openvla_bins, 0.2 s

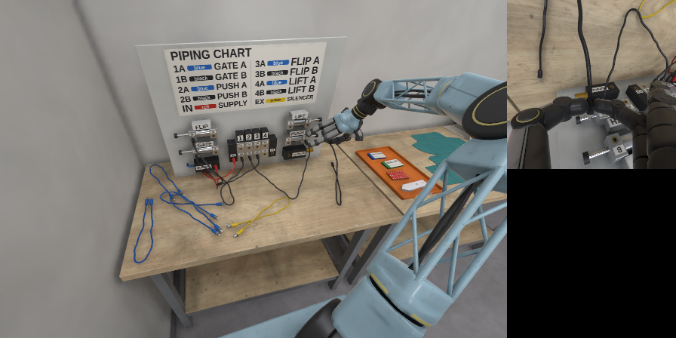R 341 -124 982, -37 51 77, -92 -9 -38, 6, tips 0 -17 158, 30 102 174, 0 12 161, -30 94 177. Base. Head -16 40. Camera 749, 0 -77 -64

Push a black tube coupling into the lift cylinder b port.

104 117 110 111 93 154 0 128 128 128 128 128 128 128 128 128 128 128 128 128 128 128 128 128
